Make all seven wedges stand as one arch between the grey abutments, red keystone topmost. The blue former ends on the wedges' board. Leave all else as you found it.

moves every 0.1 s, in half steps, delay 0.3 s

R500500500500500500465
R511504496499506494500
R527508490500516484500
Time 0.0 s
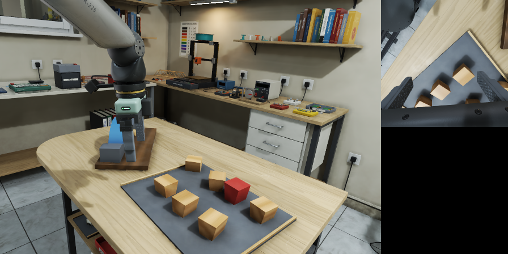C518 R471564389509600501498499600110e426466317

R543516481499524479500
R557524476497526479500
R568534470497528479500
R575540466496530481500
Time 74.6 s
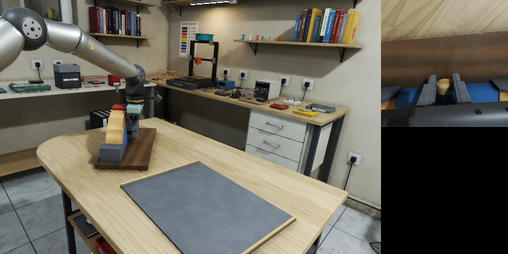C518 R450590480500600500506500400026e397499415

R541502501
R543500501
R543500501
R543500501
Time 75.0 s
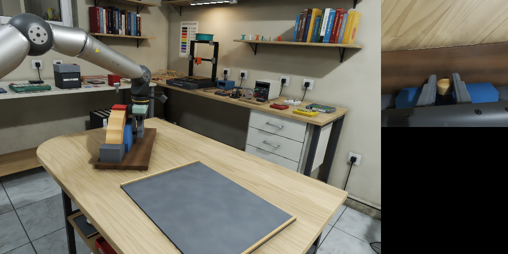C518 R457590481500600500506500400026e400502415

R542500503
R542500503
R533500501
R520500501
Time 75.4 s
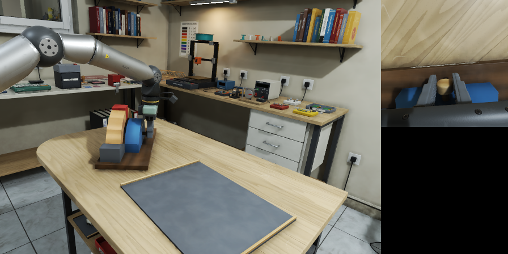C518 R466590481500600500506500400026e406509416

R512500501
R508500500500500498519
hold
hold
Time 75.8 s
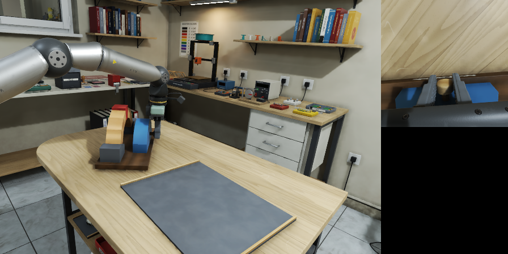C518 R472590482500600500506500400026e410515418

hold
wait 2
R500476500
R500448500
R500430500504494499500
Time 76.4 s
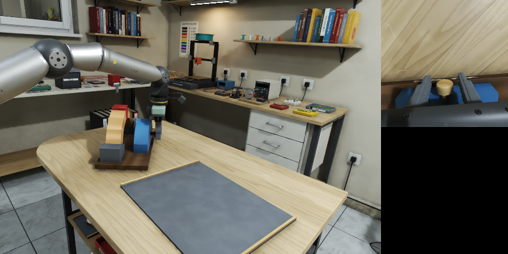C518 R473590482501600500506500400045e410516418

R500424500506486499500
R498432498509478496500
R498446500512470494500
R496452499513468495500
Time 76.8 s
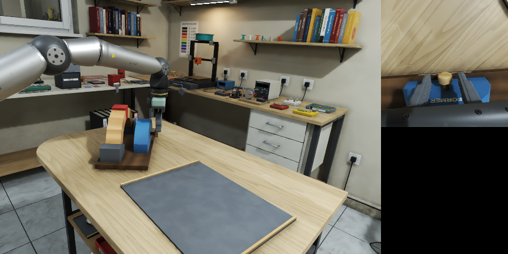C518 R473580482501600502508502400045e409513416

R498454500514466493500
R497454495512466492500
R495454495510466492500
R494454492510466492500
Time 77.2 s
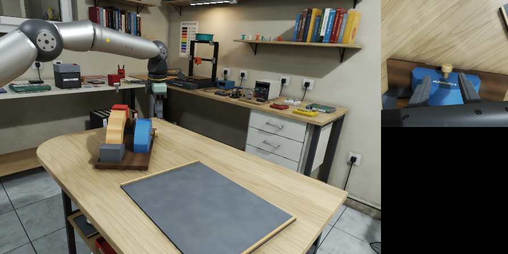C518 R472567482503599511529509405045e408504410

R490454490510466492500
R487458485510466492500
R484460480510466492500
R478472472510466492500
